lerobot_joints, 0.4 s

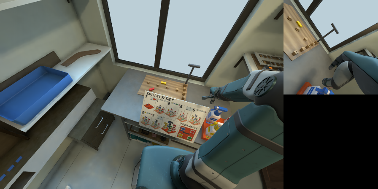R joints 24 12 128 -2 -21, 506 -199 239, 1 -24 -97, 99 -13 4, 20, tips 15 23 124, 16 71 125, 6 43 74. Torso joints 641. Base. Camera 14 187 825, 60 11 -79, 19 -98 0
{"j1.pos": 24.3, "j2.pos": 12.0, "j3.pos": 128.3, "j4.pos": -1.7, "j5.pos": -21.0, "grip.pos": 20, "thumb_x.pos": 14.8, "thumb_y.pos": 22.6, "thumb_z.pos": 124.4, "index_x.pos": 15.6, "index_y.pos": 71.1, "index_z.pos": 125.2, "middle_x.pos": 6.0, "middle_y.pos": 43.2, "middle_z.pos": 73.9, "t1.pos": 640.8, "forward.pos": 0.0, "left.pos": 0.0, "turn_left.pos": 0.0}

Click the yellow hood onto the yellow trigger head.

{"j1.pos": 13.5, "j2.pos": 16.0, "j3.pos": 121.4, "j4.pos": 2.3, "j5.pos": -12.5, "grip.pos": 21, "thumb_x.pos": 15.1, "thumb_y.pos": 22.4, "thumb_z.pos": 124.0, "index_x.pos": 15.5, "index_y.pos": 71.6, "index_z.pos": 125.1, "middle_x.pos": 5.9, "middle_y.pos": 43.6, "middle_z.pos": 73.5, "t1.pos": 640.8, "forward.pos": 0.0, "left.pos": 0.0, "turn_left.pos": 0.0}
